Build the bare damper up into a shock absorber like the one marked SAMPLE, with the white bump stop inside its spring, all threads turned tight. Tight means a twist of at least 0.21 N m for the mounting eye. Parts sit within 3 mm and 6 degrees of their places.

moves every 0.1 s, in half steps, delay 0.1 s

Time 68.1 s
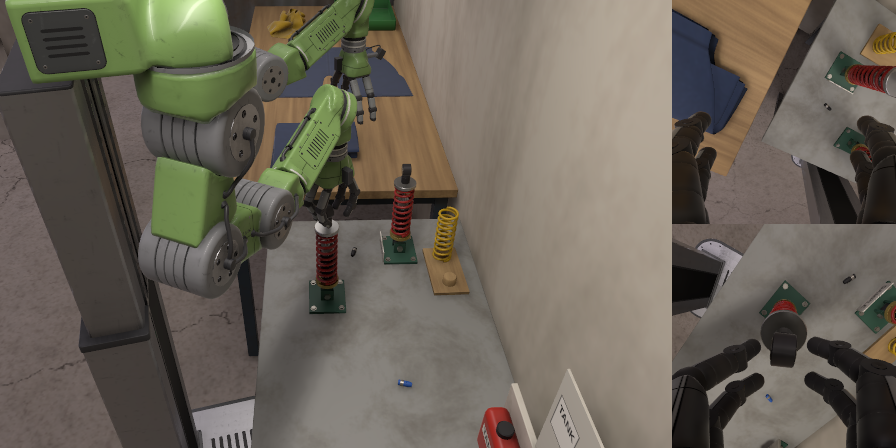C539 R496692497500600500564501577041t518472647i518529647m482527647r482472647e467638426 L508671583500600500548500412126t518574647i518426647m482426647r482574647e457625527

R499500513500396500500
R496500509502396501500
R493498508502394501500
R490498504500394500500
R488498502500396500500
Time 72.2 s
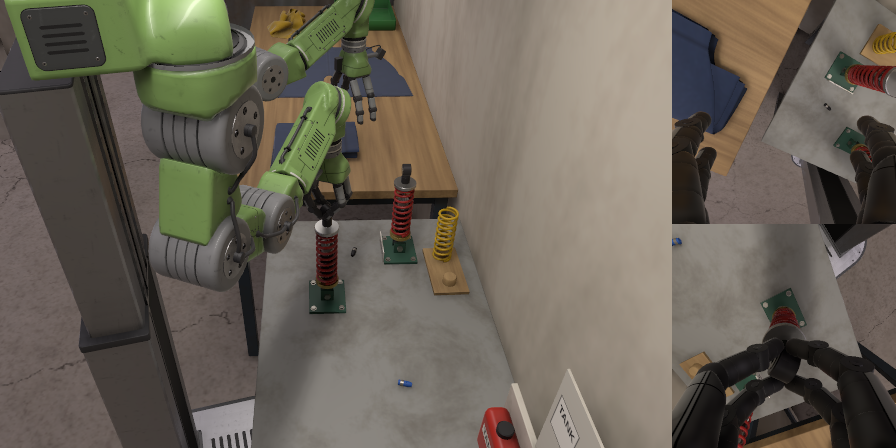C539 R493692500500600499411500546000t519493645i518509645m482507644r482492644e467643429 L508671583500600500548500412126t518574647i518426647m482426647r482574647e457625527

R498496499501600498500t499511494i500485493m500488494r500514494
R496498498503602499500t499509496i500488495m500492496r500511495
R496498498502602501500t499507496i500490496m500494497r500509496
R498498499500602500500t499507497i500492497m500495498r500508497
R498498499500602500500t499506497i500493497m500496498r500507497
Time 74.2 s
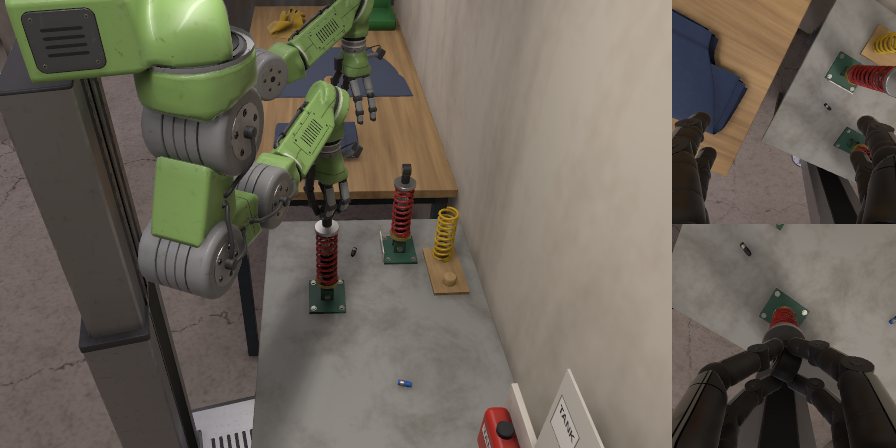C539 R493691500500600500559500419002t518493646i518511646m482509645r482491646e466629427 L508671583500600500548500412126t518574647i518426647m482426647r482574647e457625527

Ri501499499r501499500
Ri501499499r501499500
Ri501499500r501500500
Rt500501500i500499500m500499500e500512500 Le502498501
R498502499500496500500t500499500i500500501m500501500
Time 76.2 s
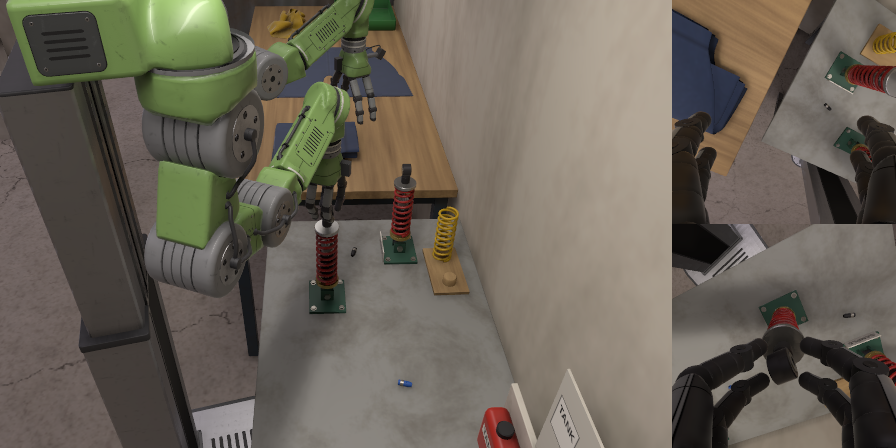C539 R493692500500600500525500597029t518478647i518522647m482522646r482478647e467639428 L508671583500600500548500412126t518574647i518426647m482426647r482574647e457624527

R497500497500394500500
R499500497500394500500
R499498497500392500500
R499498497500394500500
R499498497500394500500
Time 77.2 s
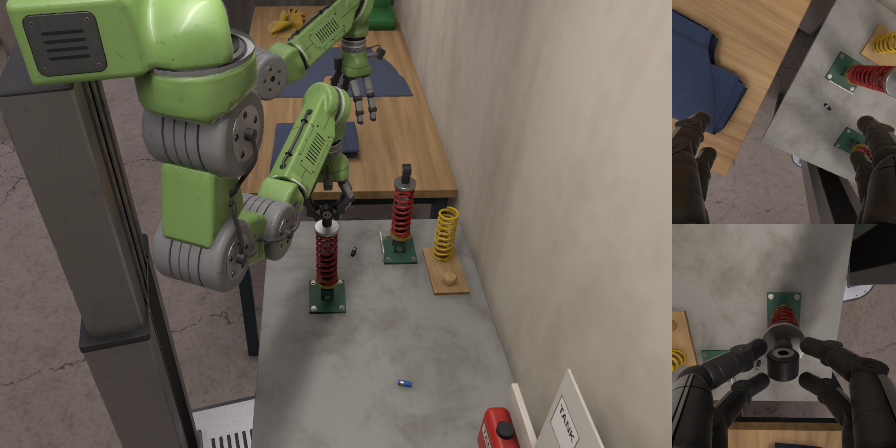C539 R493692500500600500402500482029t518478647i518522647m482522646r482478647e467647429 L508671583500600500548500412126t518574647i518426647m482426647r482574647e457624527

R499500497500392500500
R499500497500394500500
R499498497500394500500
R499498497500394500500
R499498497500394500500e502506501
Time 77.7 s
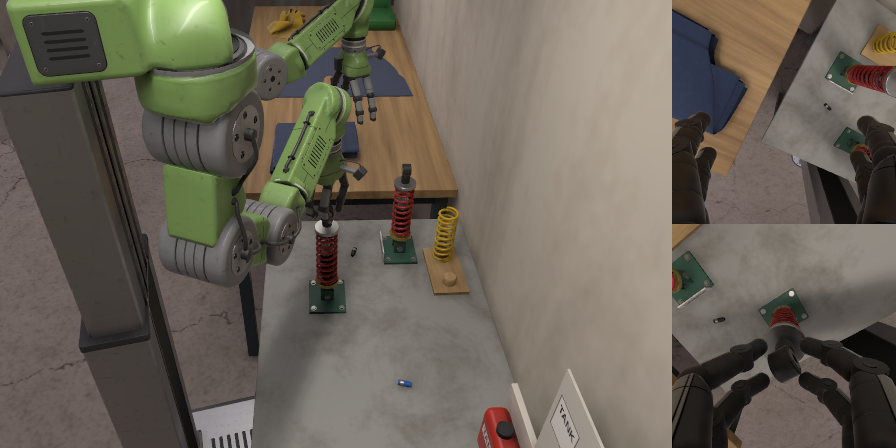C539 R493692500500600500463500407029t518478647i518522647m482522646r482478647e468651430 L508671583500600500548500412126t518574647i518426647m482426647r482574647e457624527

R497500497502394501500
R497500497502398501500
R499498497501414498500
R499498497501438498500
R499500497500466500500
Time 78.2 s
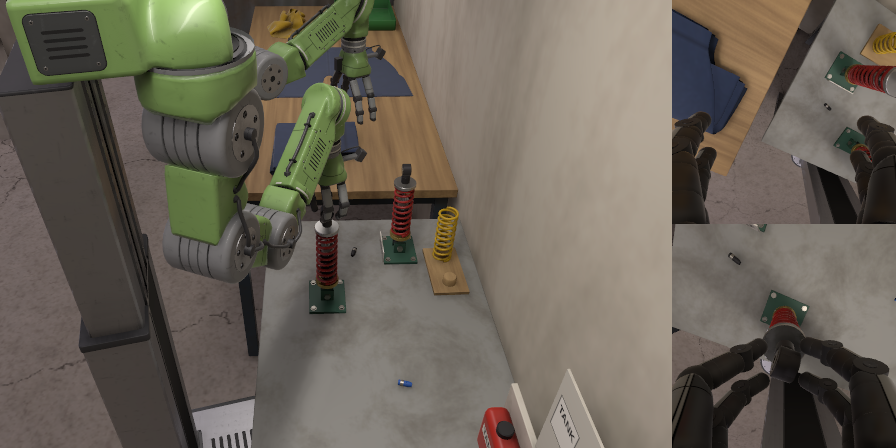C539 R493692500500600500550500413029t518478647i518522647m482522646r482478647e468654431 L508671583500600500548500412126t518574647i518426647m482426647r482574647e457624527

R499500497
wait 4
R497498497
hold
hold
hold
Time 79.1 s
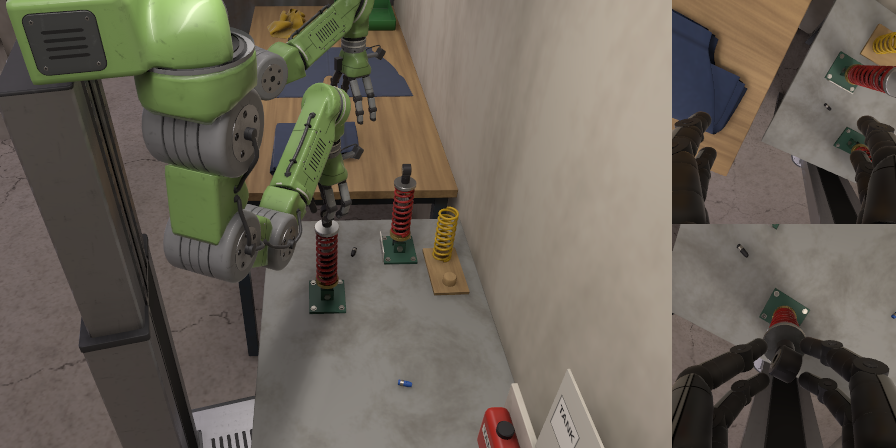C539 R493692500500600500558500418029t518478647i518522647m482522646r482478647e468654431 L508671583500600500548500412126t518574647i518426647m482426647r482574647e457624527

R499498497500504500500t500505500i500494500m500496500r500505500
R499498497500506500500
R499500497500510500500t500505500m500495500r500505500
R499498497500514500500t500505500i500494500m500495500r500505500
R499498497500520500500t500505500i500494500m500495500r500505500
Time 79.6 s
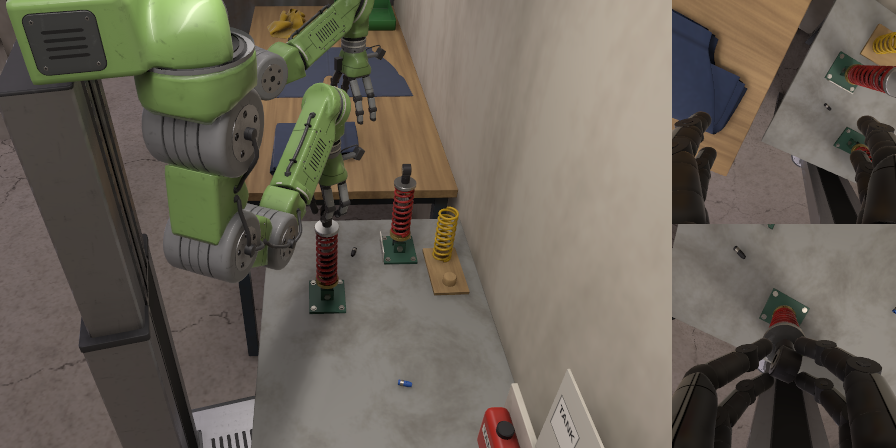C539 R493692500500600500552500415018t518483647i518517647m482517646r482482647e468654431 L508671583500600500548500412126t518574647i518426647m482426647r482574647e457624527

R499498497500530500500t500505500i500494500m500495500r500505500
R497500497500548500500t500504500m500495500r500505500
R496498498503568499500t500502499i500496498m500497499r500503499
R497500497501586498500t500508497i500487495m500490496r500511496
R497498497500598500500t500513494i500479490m500482491r500519491
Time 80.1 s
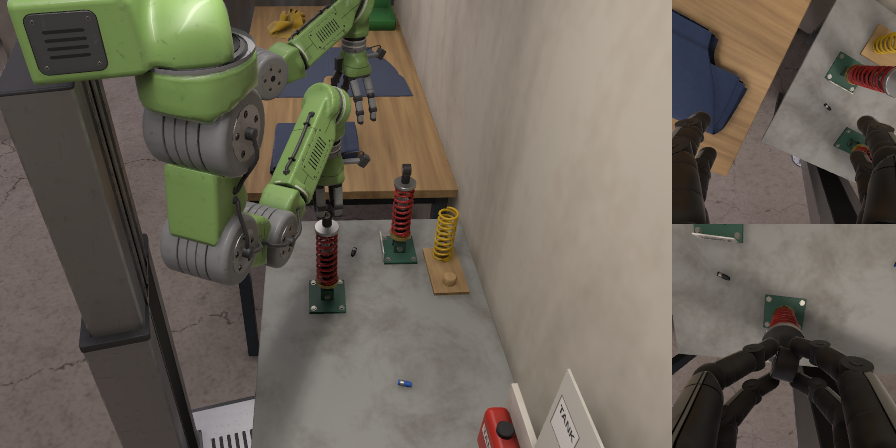C539 R493692500500600500510500400008t518488646i518512647m482512646r482488647e467652430 L508671583500600500548500412126t518574647i518426647m482426647r482574647e457624527

R496498498500604500500t500516492i500475487m500479489r500522488
R498498499500606500500t500514493i500478489m500483492r500519491
R498496499500606500500t500512494i500480490m500486493r500516492e500486500
R498496499501606498500t499511495i500481491m500488495r500515493
R498496499501606498500t499510495i500482491r500515493
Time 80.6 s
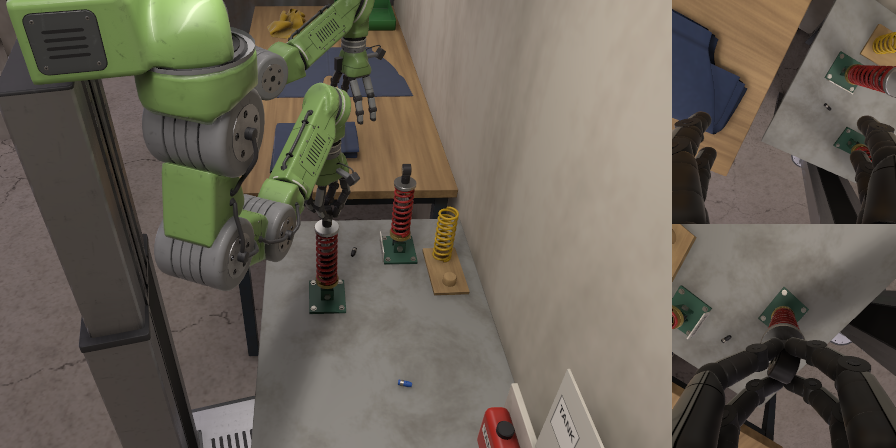C539 R493692500500600499423500437000t519492645i518509646m482506644r482492645e467648429 L508671583500600500548500412126t518574647i518426647m482426647r482574647e457624527

R497496497500606500500t499509496i500482492m500489495r500514494
R497496497502606501500i500483492m500490495r500513494
R499496497500606500500t499509496i500485493m500491496r500513494
R497496497500606500500t499508497i500486494m500493497r500512495
R497496497500606500500t499507497i500487494m500494497r500510495e500486500
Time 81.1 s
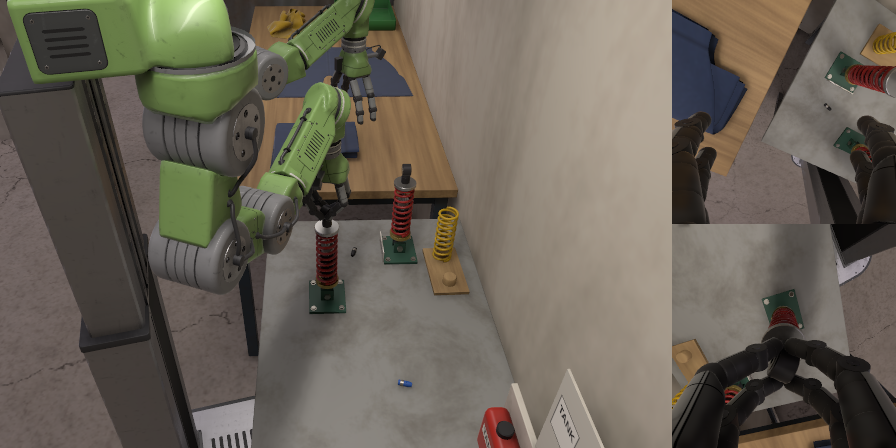C539 R493692500500600500405500531001t519492645i518509646m482507645r482492645e467643428 L508671583500600500548500412126t518574647i518426647m482426647r482574647e457624527

R497496497500606500500t500507497i500488495m500495498r500509496
R497498497500606500500t500506498i500490496m500496499r500508497
R497498497500606500500t500505498i500491497m500497499r500506498
R497496497500606500500t499504498i500492497m500498499
R497498497500606500500t499503498i500494497m500499499r500504498
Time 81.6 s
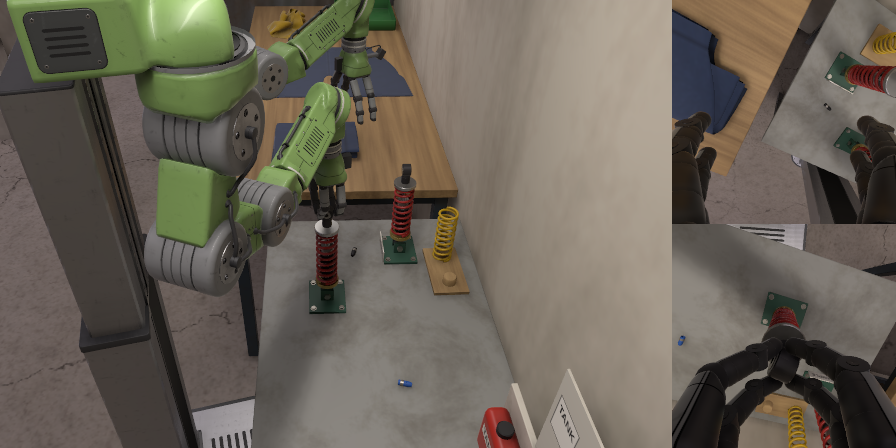C539 R493692500500600500475500597002t519491646i518509647m482508645r482491646e467638428 L508671583500600500548500412126t518574647i518426647m482426647r482574647e457624527

R496498498500606500500t500502499i500495498m500501500r500502499e500494500
R496498498500606500500t500501499i500496498r500501499e500500500
R496498498500606500500t500503499i500493497m500498499r500503499e500502500
R496498498500606500500t500505498i500491496m500496498r500506498e500500500
R494498498500606500500t500506497i500489495m500493497r500508497e500502500
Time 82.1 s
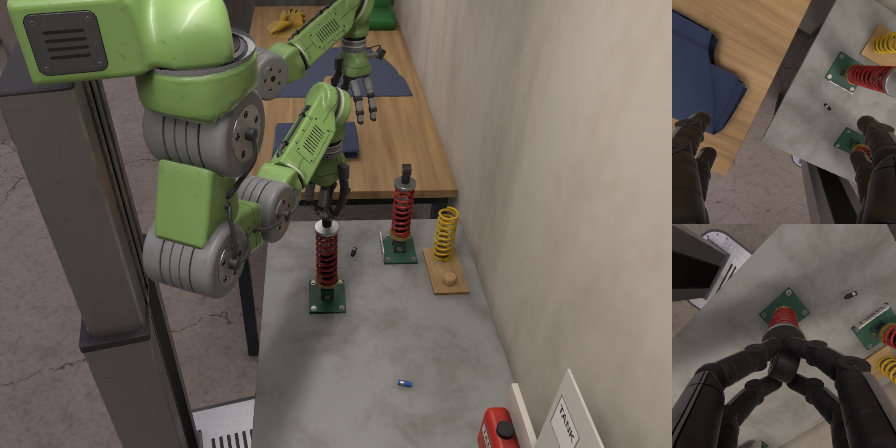C539 R493692500500600499568501574003t519491646i518510647m482509645r482491646e467636428 L508671583500600500548500412126t518574647i518426647m482426647r482574647e457624527

R496496498501606498500i500488495e501500498
R496496498501606498500i500489495e500506500 Le502498501
R496498498502606501500t499505498
R496496498502606501500
R496496498500606500500i501488495m501493498r501508497
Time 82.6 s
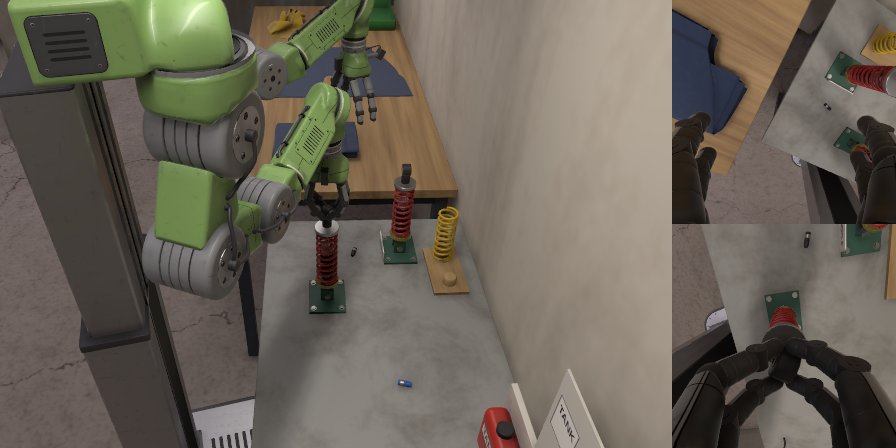C539 R493692500500600500598500483002t518492645i518510646m482508645r482492645e466637427 L508671583500600500548500412126t518574647i518426647m482426647r482574647e457624527

R496498498500602500500
R496496498500584500500t500505498r501506497
R496496498501562498500t500504499i501490496m501495498r501505498
R496498498501534498500t500503499i501491497m501496499r501504499
Rt500502499i501492497m501498499r501503499
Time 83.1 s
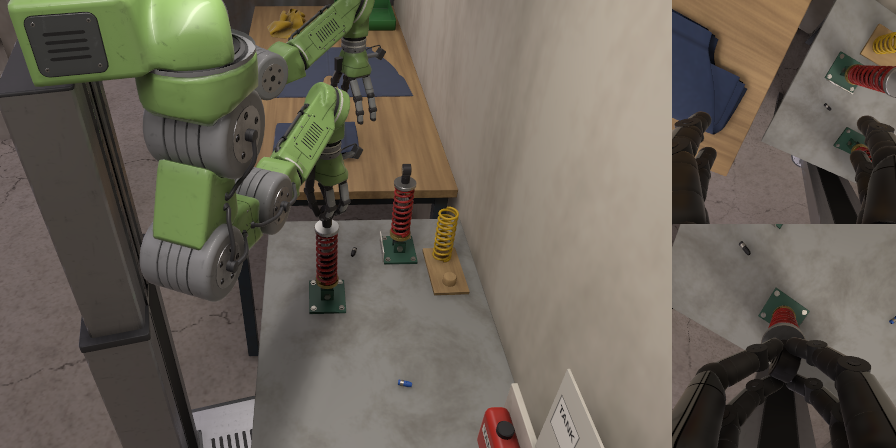C539 R493692500500600500559500419002t518492646i518510647m482508646r482492646e466632427 L508671583500600500548500412126t518574647i518426647m482426647r482574647e457624527

Rt500501499i501494497m501499499r501501499
Ri501494498m501500500r501500500
Rt499500500i500496498
Rt500501500i500498500
R497500497500494500500t500499500i500501500e502510501 Le502498501
R497500497500484500500m500501500r500499500
R497500497500472500500t500498500i500501500m500502500r500498500
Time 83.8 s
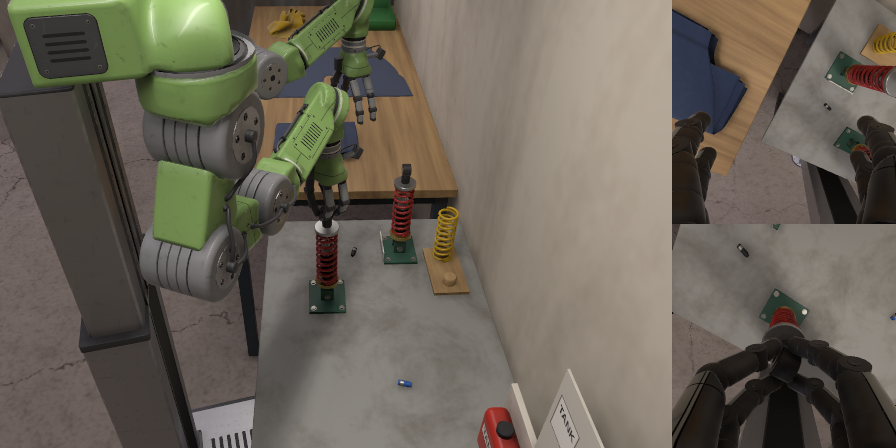C539 R493692500500600500560500420005t518491646i518512648m482510646r482491646e466632427 L508671583500600500548500412126t518574647i518426647m482426647r482574647e457624527

R499500497500448500500t500497500i500502499m500503500r500497500
R499500497500426500500t500494500i500505499m500506500r500494500
R499500497500410500500t500489501i500510499m500510500r500488500
R499498497500398500500i500510499m500509500r500488500
R499498497500394500500i500506499m500507500r500493500
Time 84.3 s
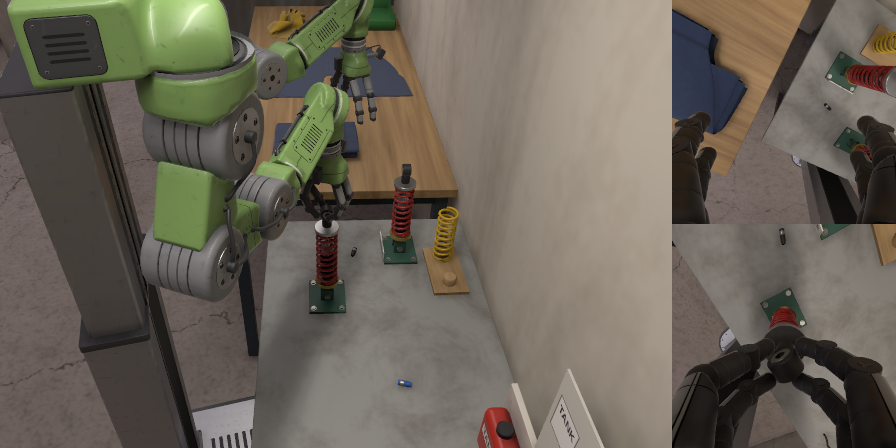C539 R493692500500600500596500471021t518483646i518520647m482517646r482482646e466635427 L508671583500600500548500412126t518574647i518426647m482426647r482574647e457624527

R499500497499394502500t500497500i500501500r500498500
R499500497499394502500
R499498497500392500500
R499498497500392500500i500499500
R499498497500394500500
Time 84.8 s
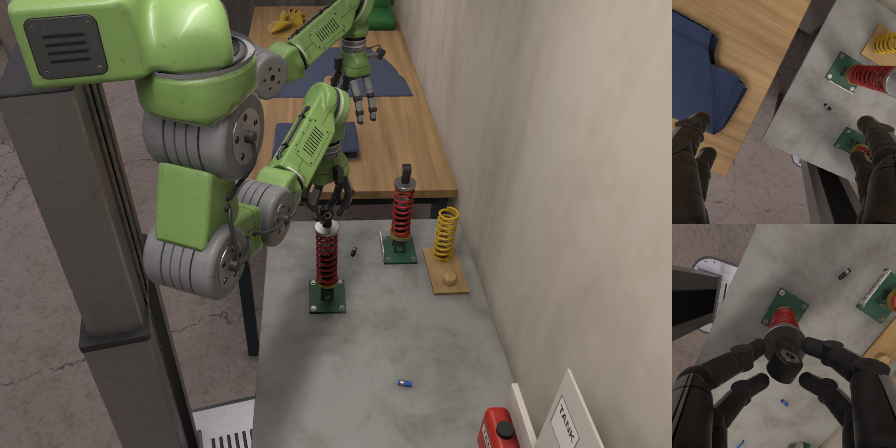C539 R493692500500600500576500565029t518478647i518523647m482522646r482478646e466638428 L508671583500600500548500412126t518574647i518426647m482426647r482574647e457624527

R499500497502394501500
R499500497500394500500
R499500497500394500500
R499498497500392500500
R499498497500394500500
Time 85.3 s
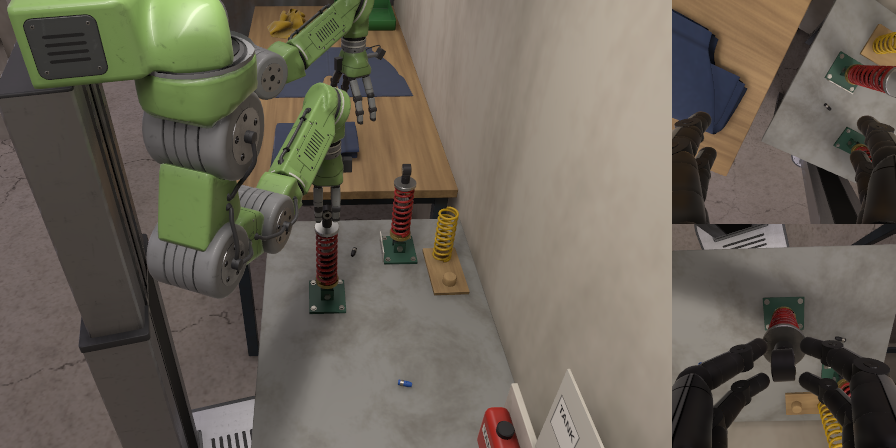C539 R493692500500600500485500599029t518478647i518522647m482522646r482478646e467642428 L508671583500600500548500412126t518574647i518426647m482426647r482574647e457624527

R499498497500394500500
R499500497500394500500
R499500497500394500500
R497498497500392500500
R499498497500394500500
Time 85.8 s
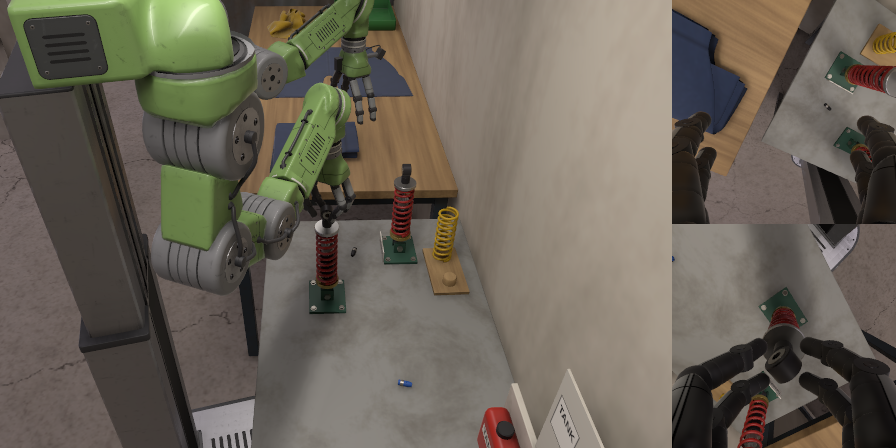C539 R493692500500600500409500541029t518478647i518522647m482522646r482478646e467646429 L508671583500600500548500412126t518574647i518426647m482426647r482574647e457624527

R498500499500394500500
R498498499500394500500
R497500497500394500500
R499500497500394500500
R499498497500394500500
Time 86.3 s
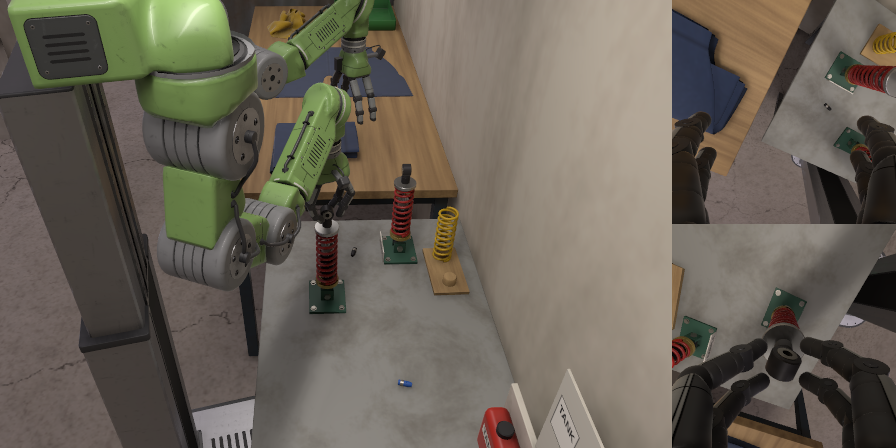C539 R493692500500600500417500445029t518478647i518522647m482522646r482478646e467650430 L508671583500600500548500412126t518574647i518426647m482426647r482574647e457624527

R499498497502394501500e500502500
R497500497502392501500
R497500497501392498500
R499498497501394498500
R501498498500398500500
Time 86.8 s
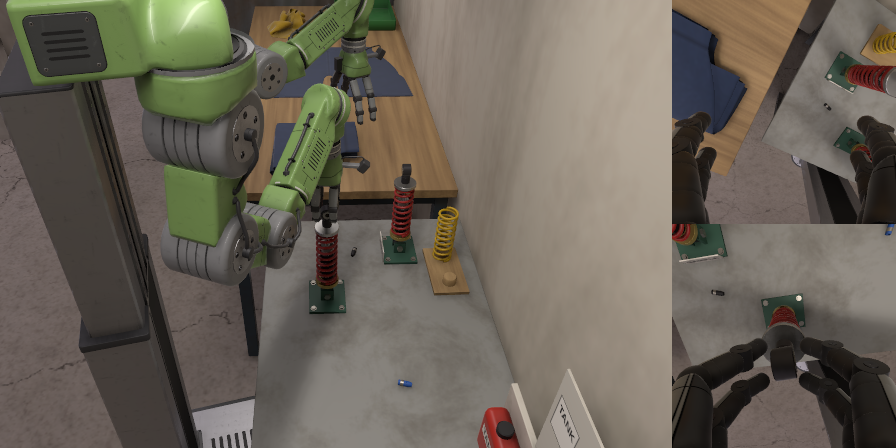C539 R493692500500600500503500400029t518478647i518522647m482522646r482478646e467653430 L508671583500600500548500412126t518574647i518426647m482426647r482574647e457624527

R499500497500416500500
R499498497500438500500
R497498497500466500500
R499498497
hold
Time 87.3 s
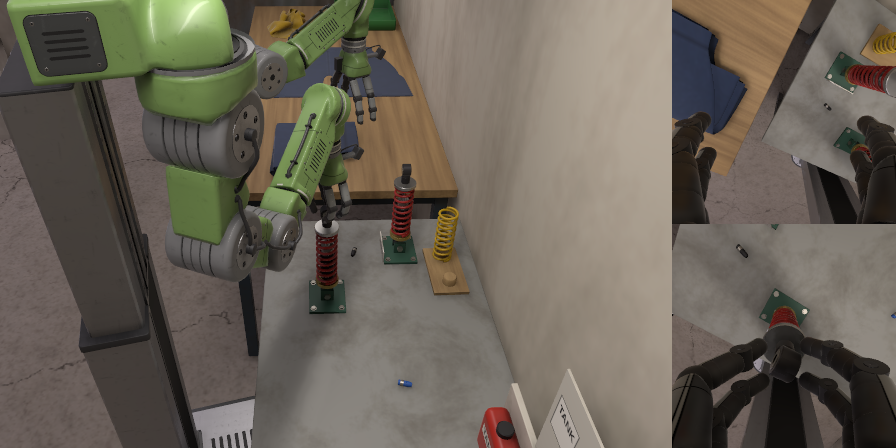C539 R493692500500600500558500418029t518478647i518522647m482522646r482478646e468655431 L508671583500600500548500412126t518574647i518426647m482426647r482574647e457624527

hold
Rt500503500i500497500m500498500r500502500
R499498497500502500500t500505500i500495500m500496500r500504500
R499498497500504500500r500504500
R497500497500506500500t500505500i500495500m500496500r500504500
R497500497500510500500t500505500i500495500m500496500r500504500
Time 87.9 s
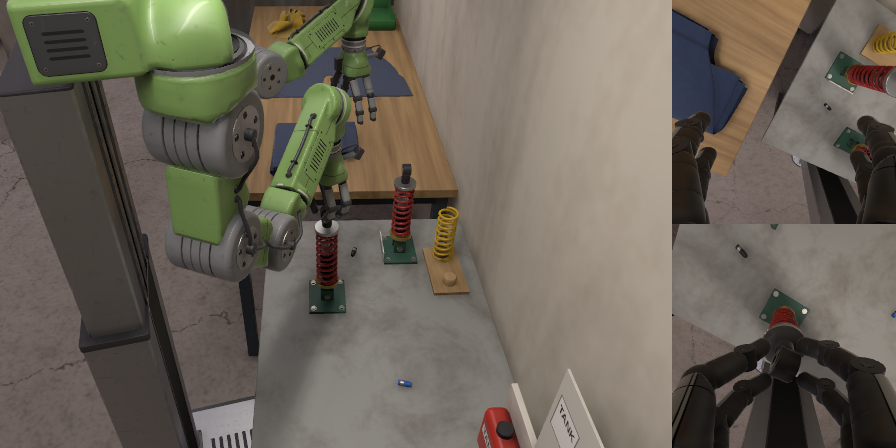C539 R493692500500600500556500417021t518482647i518519647m482519646r482481646e468655431 L508671583500600500548500412126t518574647i518426647m482426647r482574647e457624527

R499498497500512500500t500505500i500495500m500496500r500504500
R499498497500518500500t500505500i500495500m500496500r500504500
R499498497500526500500i500495500m500496500r500504500
R499500497500544500500m500496500r500504500
R497500497501564498500i500498499m500499500r500501500
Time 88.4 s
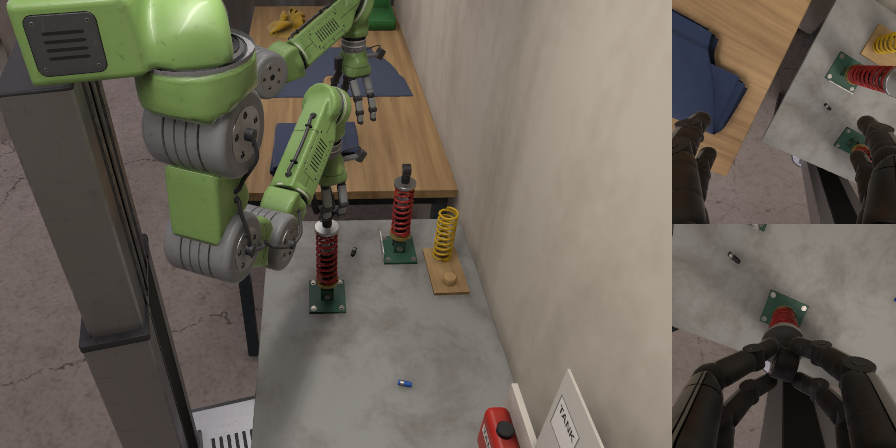C539 R493692500500600500543500410009t518489647i518513647m482514646r482486646e468654431 L508671583500600500548500412126t518574647i518426647m482426647r482574647e457624527

R497498497501584498500t500507497i500489495m500491496r500509496
R497498497502598501500t500513494i500482491m500484492r500517492
R498498499502604501500t500516492i500477489m500480490r500521490
R498498499500606500500i500481490m500484492r500515492
R496498498500606500500i500482492r500515494
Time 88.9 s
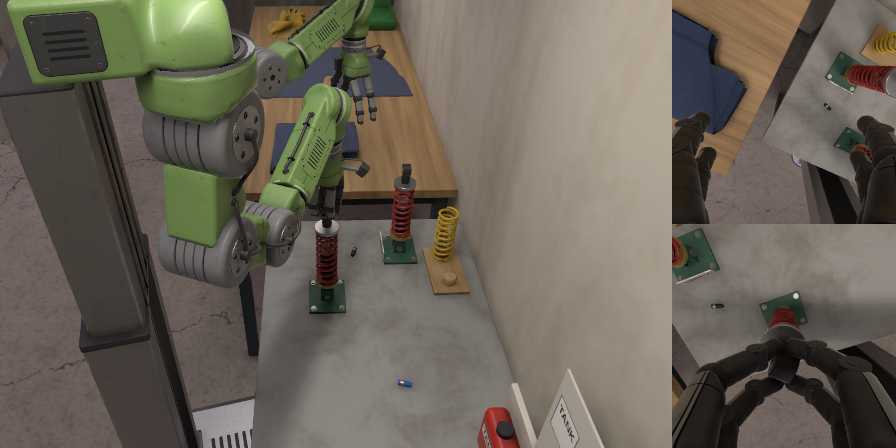C539 R493692500500600500465500406000t519492645i518508645m482508644r482492644e467651430 L508671583500600500548500412126t518574647i518426647m482426647r482574647e457624527

R496498498500606500500t499512494i500483492m500486493r500513494
R498498499500606500500t499511495m500487494
R498498499500608500500i500484493m500488495r500512495
R499498497500608500500t499510495i500485493m500489495
R498498499500606500500t499510495i500486494m500490495r500510495
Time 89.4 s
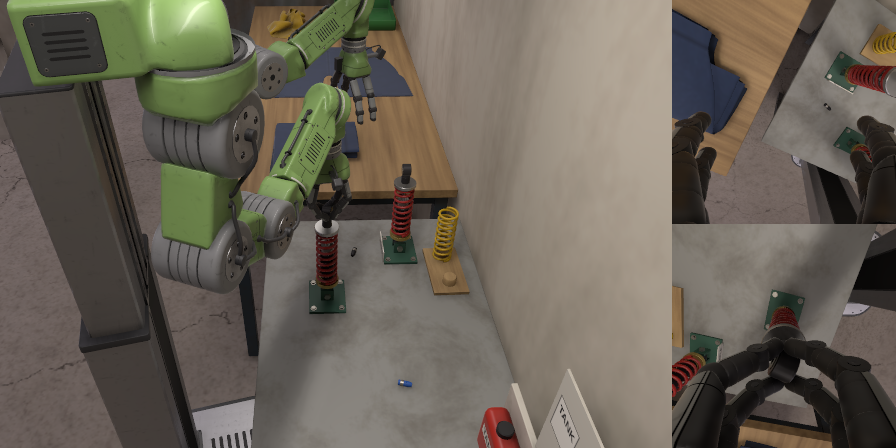C539 R493692500500600500402500479000t519493645i518508645m482507644r482492644e467645429 L508671583500600500548500412126t518574647i518426647m482426647r482574647e457624527

R498498499500606500500t500509496i500488495m500491496r500509496
R497498497500606500500t500508497i500489496m500493497r500508497e499488497
R497498497500606500500t500507497i500490496m500494497r500507497
R499498497500606500500i500491496m500494497r500506498
R497498497500608500500t499506497i500493497m500496498r500505498
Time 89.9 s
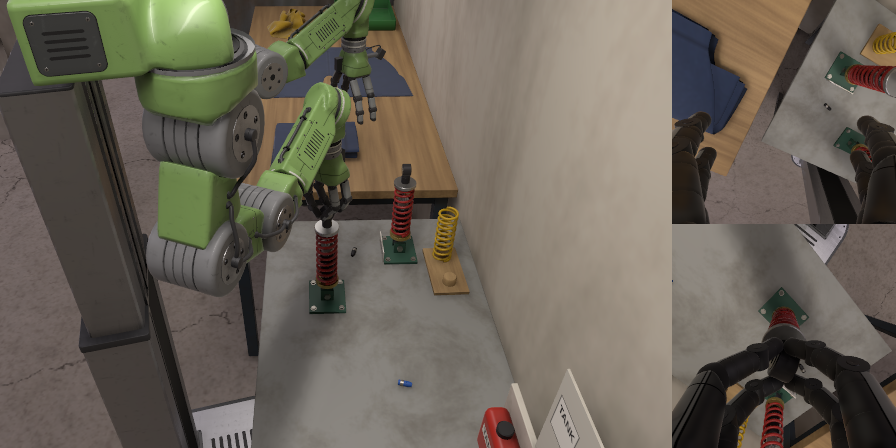C539 R493692500500600500430500571000t519492646i518508645m482507645r482492645e467641428 L508671583500600500548500412126t518574647i518426647m482426647r482574647e457623527

R497498497500608500500t499505498i500494498m500498499r500503499
R497498497500606500500t499504498i500495498m500498499r500502499e500490500
R496498498500606500500i500496498m500498499e500500500
R498498499500606500500t500503498m500498499r500501500e499502502
R496498498500606500500e500502500
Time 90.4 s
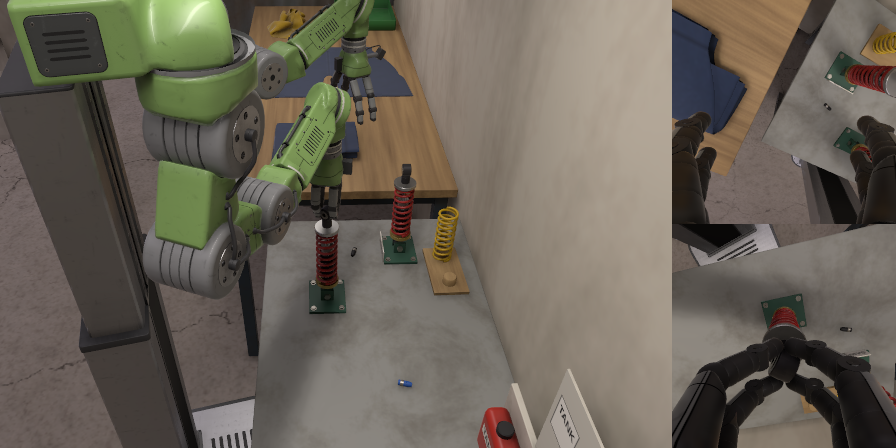C539 R493692500500600500523500597000t518492646i518509646m482509645r482491645e467637428 L508671583500600500548500412126t518574647i518426647m482426647r482574647e457624527

R497498497501606498500t500505498i500494498m500497499r500503499e500502500
R497498497501608498500t500506498i500491497m500494498r500506498
R498498499500608500500t500507497i500489496m500492497r500507497e502500501 Le502498501
R498500499500606500500
R499498497500606500500t499506498i500491497m500494498r500505499
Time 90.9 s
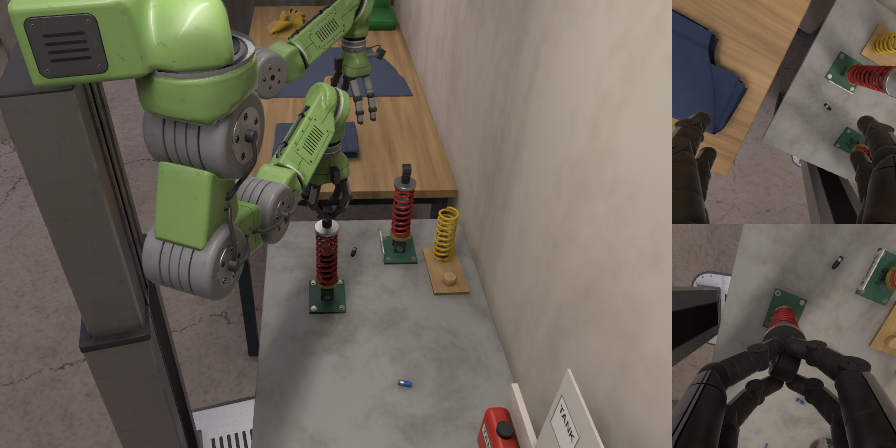C539 R493692500500600500595500533000t519493646i518509646m482508645r482492645e466637428 L508671583500600500548500412126t518574647i518426647m482426647r482574647e457623527

R497498497500606500500t499504498i500493497m500496498r500503499
R497498497500608500500t499503499i500494498m500497499r500502500
R496500498501604498500t500503499i500496499m500499500r501500500
R497500497501586498500t500502500i500497499m501500500r500499501
R497498497500562500500t500501500i500498499r500498501
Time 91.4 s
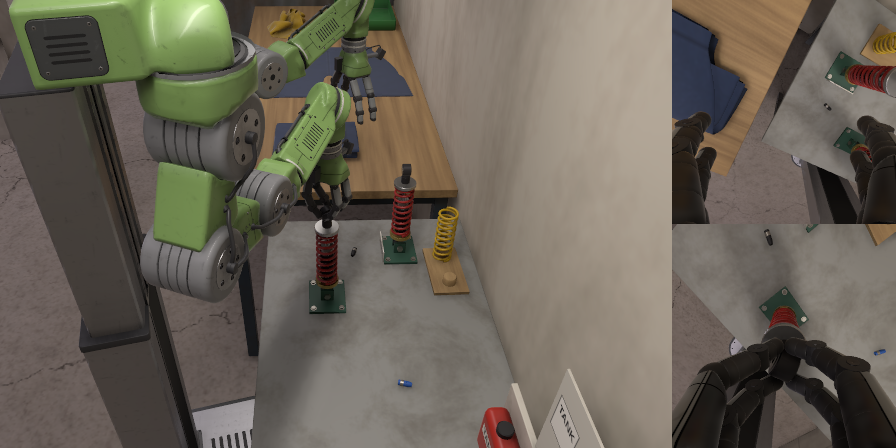C539 R493692500500600500579500438000t518493646i518509646m482509646r482491645e466632427 L508671583500600500548500412126t518574647i518426647m482426647r482574647e457623527

R499500497500534500500m500501500
Rt500501499i500498499
R497500497t500500499
hold
Ri500499500m500501500r500499500
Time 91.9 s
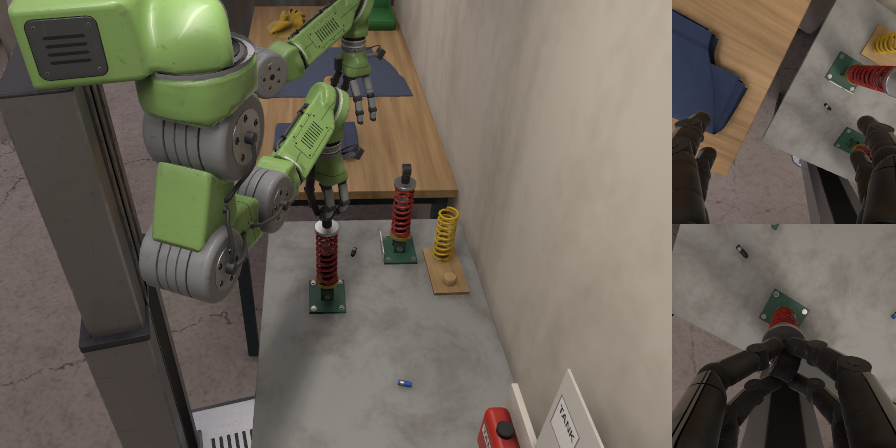C539 R493692500500600500557500418002t519492646i518510646m482510646r482490646e466631427 L508671583500600500548500412126t518574647i518426647m482426647r482574647e457623527

R497500497500498500500t500497500i500502500m500503500r500496500e501512503 Le502498501
R497502497500494500500t500491501i500508501m500508501r500492501e501516503 Le502496501
R497502497500486500500t500487501i500511500m500511501r500489501
R499500497500474500500i500512500
R499498497500450500500
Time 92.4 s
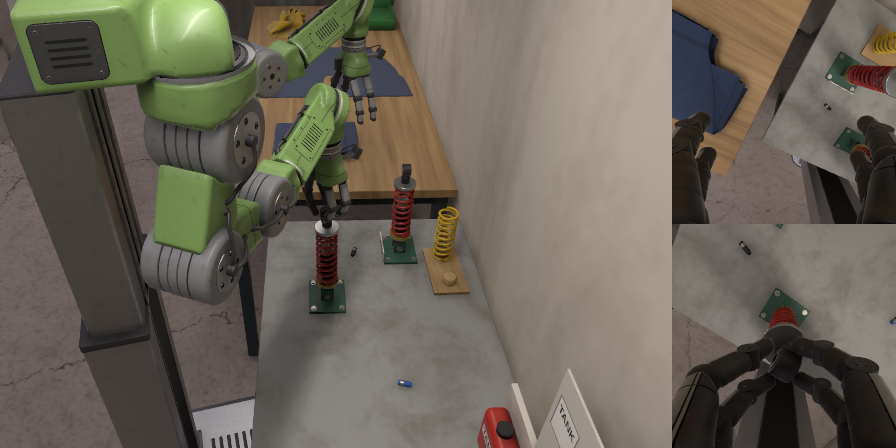C539 R493692500500600500564500423020t519482647i518517647m482518647r482482647e466633427 L508671583500600500548500412126t518574647i518426647m482426647r482574647e457623527

R499498497500426500500i500503500
R498498499502408501500
R499498497500398500500
R501498498500396500500
R498500499500394500500
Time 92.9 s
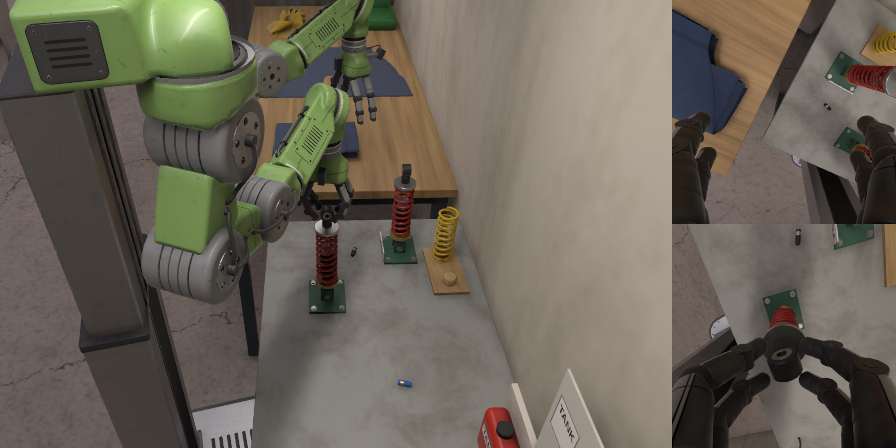C539 R493692500500600500600500491028t519478647i518522647m482522647r482478647e466636427 L508671583500600500548500412126t518574647i518426647m482426647r482574647e457623527

R499500497500394500500
R499498497500394500500
R499498497500394500500
R497500497500392500500
R497500497500392500500
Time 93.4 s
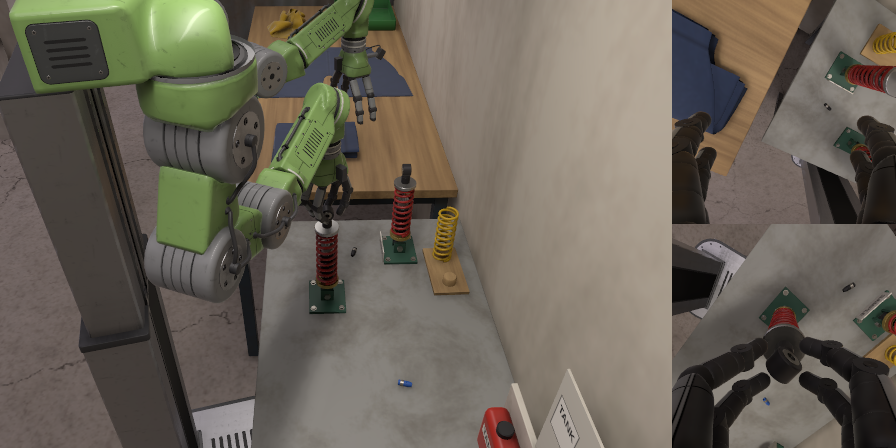C539 R493692500500600500561500579028t519478647i518522647m482522647r482478647e467640428 L508671583500600500548500412126t518574647i518426647m482426647r482574647e457623527

R499498497500394500500
R499498497500394500500
R499498497499394502500
R499500497499394502500
R499500497500394500500
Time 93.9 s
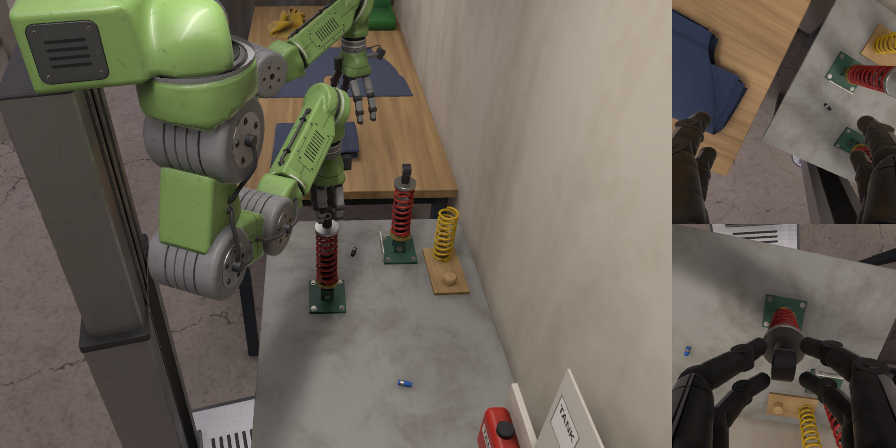C539 R493692500500600500466500594028t519478647i518522647m482522647r482478647e467644428 L508671583500600500548500412126t518574647i518426647m482426647r482574647e457623527

R499498497501394498500
R499498497500392500500
R499500497500392500500
R499498497500394500500
R497498497500394500500
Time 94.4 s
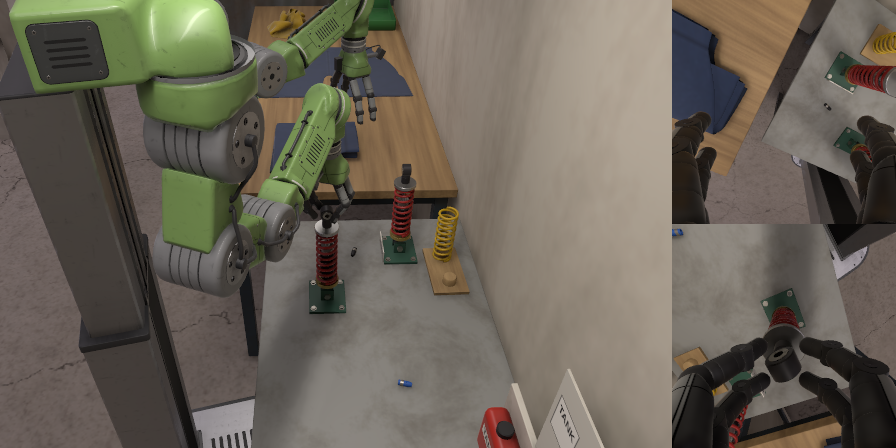C539 R493692500500600500402500521028t519478647i518522647m482522647r482478647e467648429 L508671583500600500548500412126t518574647i518426647m482426647r482574647e457623527

R498498499500394500500
R499500497500394500500
R499500497500394500500
R499500497500394500500e503502499
R499500497500394500500
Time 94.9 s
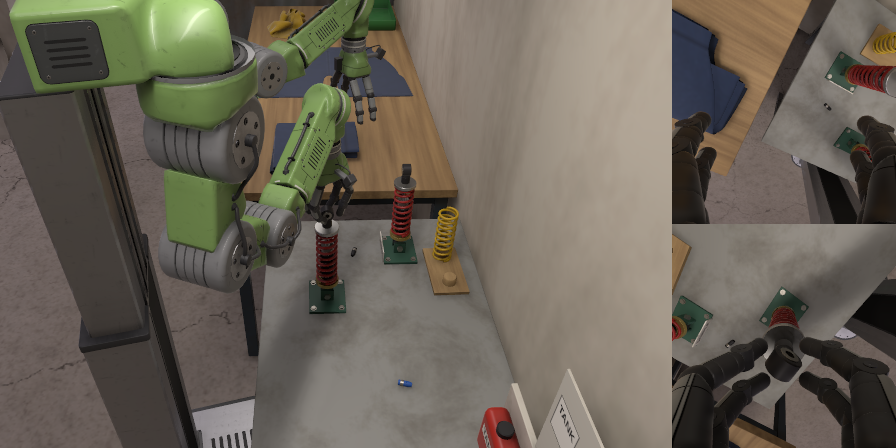C539 R493692500500600500430500429028t519478647i518522647m482522647r482478647e467652430 L508671583500600500548500412126t518574647i518426647m482426647r482574647e457623527

R497498497500392500500e499502502
R499498497502392501500e499502502
R499498497502394501500
R499500497500398500500
R499498497501414498500
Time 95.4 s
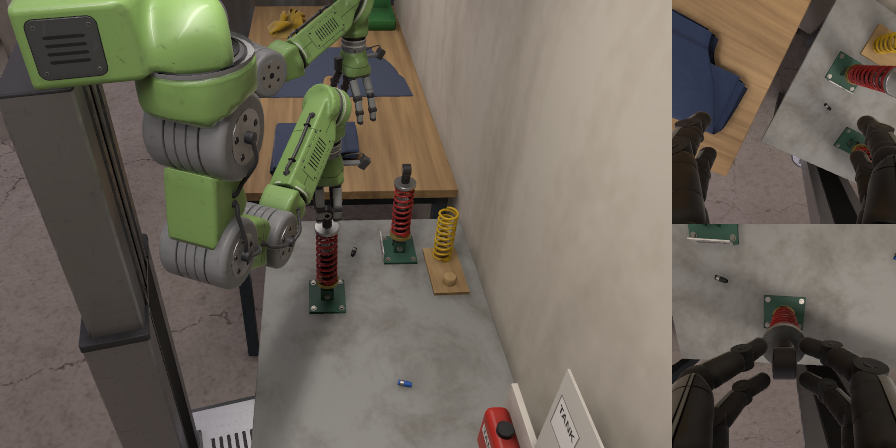C539 R493692500500600500522500402028t519478647i518522647m482522647r482478647e468652430 L508671583500600500548500412126t518574647i518426647m482426647r482574647e457623527

R499498497500438500500
R497500497500468500500
R497500497500490500500
R499498497
hold
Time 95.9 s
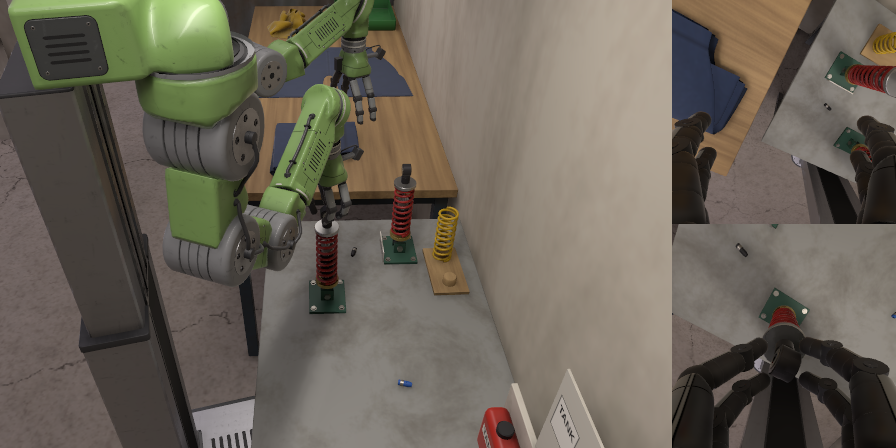C539 R493692500500600500558500418028t519478647i518522647m482522647r482478647e468654431 L508671583500600500548500412126t518574647i518426647m482426647r482574647e457623527

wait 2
R499498497502502501500t500506500i500495500m500494500r500506500
R499498497502506501500
R497500497500508500500t500506500i500495500m500494500r500506500
R497500497500512500500t500506500i500495500m500494500r500506500
R499500497500516500500t500506500i500495500m500494500r500506500
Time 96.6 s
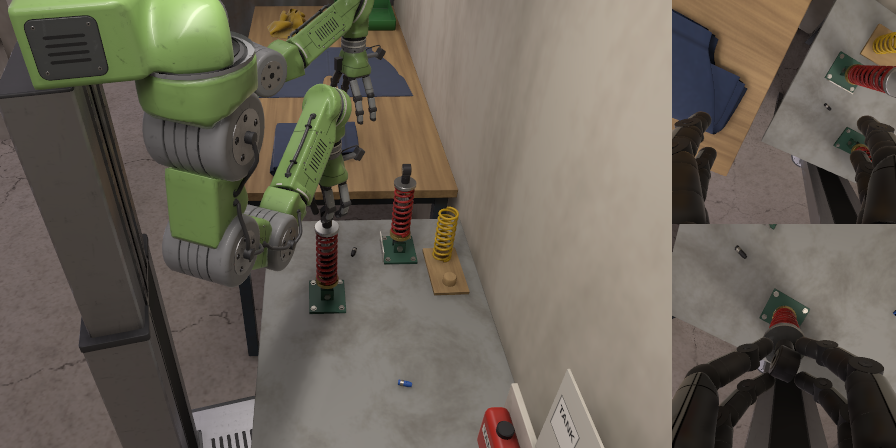C539 R493692500500600500554500416018t519484647i518518647m482517647r482484647e468654431 L508671583500600500548500412126t518574647i518426647m482426647r482574647e457623527

R499498497500524500500i500495500m500494500
R499498497500542500500i500495500
R499500497501564498500t500504498i500495498m500495498r500505498
R496500498501584498500t500507497i500491497m500491496r500510496
R497498497500598500500t500506497i500493497m500492496r500509496
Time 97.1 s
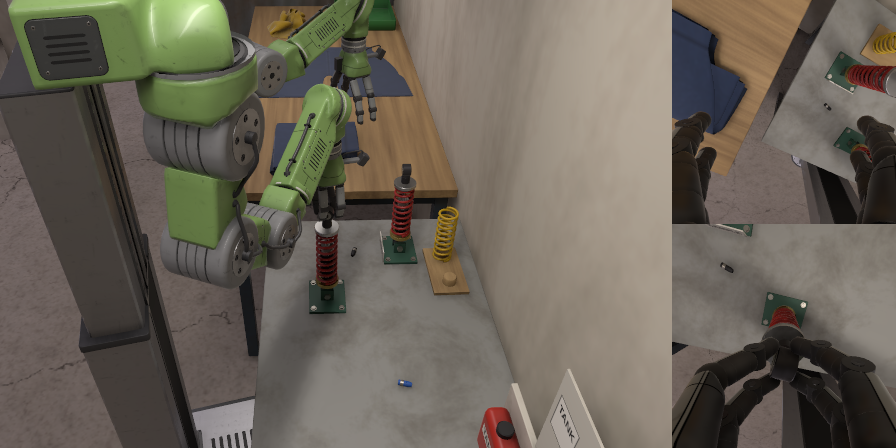C539 R493692500500600500523500403008t519489647i518513647m482511647r482489647e467653430 L508671583500600500548500412126t518574647i518426647m482426647r482574647e457623527

R499498497500606500500t500506498i500493497
R499498497500608500500i500493497m500495498r500505498
R499498497500606500500
R499498497500606500500
R497498497500608500500t499504498i500495498m500497499r500503499
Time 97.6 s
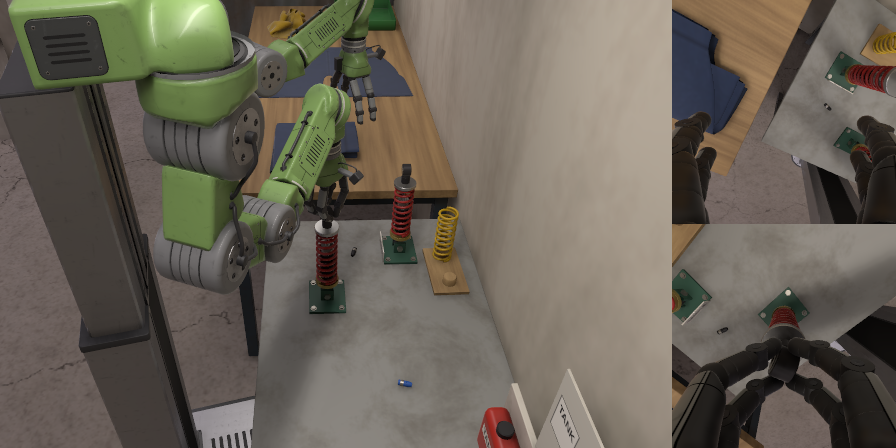C539 R493693500500600500433500426004t519491646i518512646m482508646r482492646e467648429 L508671583500600500548500412126t518574647i518426647m482426647r482574647e457623527

R497498497500608500500t499503499i500496499m500498499
R497498497500606500500t499502499i500498499m500499500r500502499
R497498497500606500500e500488500
R497498497500608500500t500502499r500501500
R497498497500608500500i500499500m500499500
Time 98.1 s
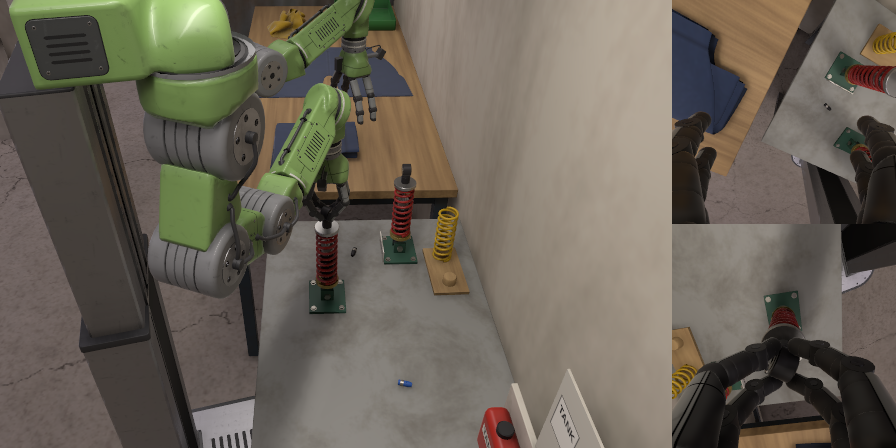C539 R493692500500600500402500518005t518491647i518511646m482509646r482491646e467643428 L508671583500600500548500412126t518574647i518426647m482426647r482574647e457622527

R497498497500606500500t500503499
R497498497500606500500r500503499
R497498497500606500500
R497498497500608500500t500502499m500500499r500502499e500494500
R496498498500608500500i500499500r500501500e501502503
